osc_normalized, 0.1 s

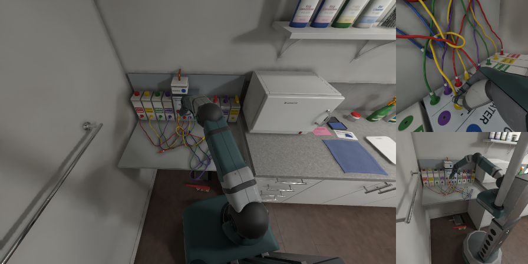R 802 100 970, 53 -52 -67, 18 84 -51, 0, tips 20 39 124, 17 56 125, 6 45 64. Base. Head -10 49. Camera 12 162 1660, 64 -11 -76, -17 -99 0

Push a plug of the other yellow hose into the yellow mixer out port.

[0.002, 0.001, -0.010, 0.000, 0.000, 0.000, 1.00, 0.000, 0.000, 0.000, 0.001, -0.009, 0.001, 0.000, 0.000, 0.000, 0.002, 0.000, -0.001, 0.000, 0.000]
